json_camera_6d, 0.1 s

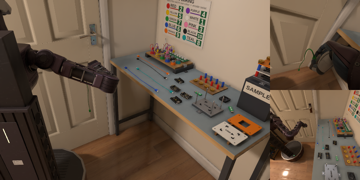R -306 -62 1401, -35 77 54, 13 -53 84, 3, tips 15 28 91, 15 49 92, 6 38 53, -9 36 47, -18 35 43. Base. Camera 1446, 1 -85 -53
{"arm": {"position": [-0.306, -0.062, 1.401], "rotation": [-0.930, -0.359, -0.085, 0.127, -0.527, 0.840], "gripper": 0.003, "thumb": [0.015, 0.028, 0.091], "index": [0.015, 0.049, 0.092], "middle": [0.006, 0.038, 0.053], "ring": [-0.009, 0.036, 0.047], "little": [-0.018, 0.035, 0.043]}, "base": [0.000, 0.000, 0.000]}

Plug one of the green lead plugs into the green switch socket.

{"arm": {"position": [-0.305, -0.074, 1.393], "rotation": [-0.930, -0.359, -0.084, 0.127, -0.526, 0.841], "gripper": 0.000, "thumb": [0.017, 0.047, 0.079], "index": [0.019, 0.033, 0.082], "middle": [0.006, 0.038, 0.053], "ring": [-0.009, 0.036, 0.047], "little": [-0.018, 0.034, 0.044]}, "base": [0.000, 0.000, 0.000]}
